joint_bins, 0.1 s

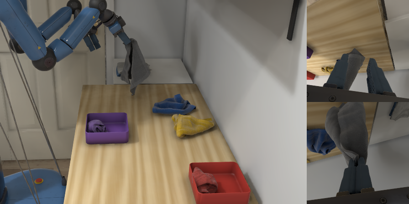R joints -32 20 113 -3 -94 26, 557 75 1089, 56 30 -78, -17 96 24, 4. L joints 25 -10 135 29 -106 -47, 409 255 1000, 43 -31 -85, 57 82 -1, 37. Torso joints 737. Base. Camera 453 -1630 1590, 13 89 -43, 99 -12 3

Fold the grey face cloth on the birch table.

120 128 124 118 124 132 12 133 126 128 123 130 130 101 128 128 128 128
